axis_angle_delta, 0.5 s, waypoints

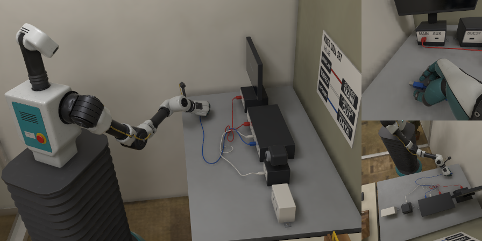R 703 -302 13, 60 29 -74, 44 -90 0, 15, tips 16 26 124, 15 68 125, 6 43 74, -10 40 66, -21 39 60. Base. Camera -877 -1119 1192, 70 42 -57, 45 -89 -10

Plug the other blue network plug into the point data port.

position: 0.0 0.1 -0.2; rotation: -0.48 0.88 -0.08 0.1; gripper: 0.6; thumb: -0.1 0.6 0.0; index: 0.0 -0.7 0.0; middle: 0.0 0.0 0.0; ring: 0.0 0.0 0.0; little: 0.0 0.0 -0.1
